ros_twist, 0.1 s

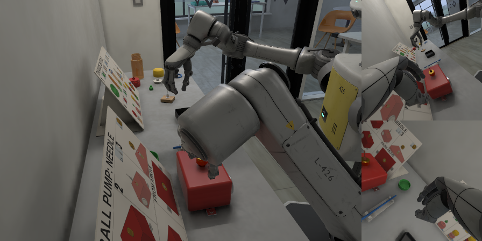R 651 9 202, 0 0 -100, 76 64 0, 22, tips 15 32 134, 25 69 136, 6 70 135, -11 44 71. L 518 425 212, -7 -25 -97, -44 88 -19, 44, tips 14 -21 134, 25 -80 136, 7 -81 135, -11 -44 71. Base. Camera 490 853 546, 16 -86 -48, -99 -17 -3

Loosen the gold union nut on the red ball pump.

right_twist: {linear: {x: 0.000, y: 0.000, z: 0.000}, angular: {x: 0.00, y: 0.00, z: 0.00}}
right_gripper: {position: 0.022}
right_thumb: {thumb_x: 0.000, thumb_y: 0.000, thumb_z: 0.000}
right_index: {index_x: 0.000, index_y: 0.000, index_z: 0.000}
right_middle: {middle_x: 0.000, middle_y: 0.000, middle_z: 0.000}
right_ring: {ring_x: 0.000, ring_y: 0.000, ring_z: 0.000}
left_twist: {linear: {x: 0.092, y: -0.189, z: 0.027}, angular: {x: -0.02, y: -0.25, z: -0.87}}
left_gripper: {position: 0.043}
left_thumb: {thumb_x: 0.000, thumb_y: 0.000, thumb_z: 0.000}
left_index: {index_x: 0.000, index_y: 0.000, index_z: 0.000}
left_middle: {middle_x: 0.000, middle_y: 0.000, middle_z: 0.000}
left_ring: {ring_x: 0.000, ring_y: 0.000, ring_z: 0.000}
cmd_vel: {linear: {x: 0.000, y: 0.000}, angular: {z: 0.00}}
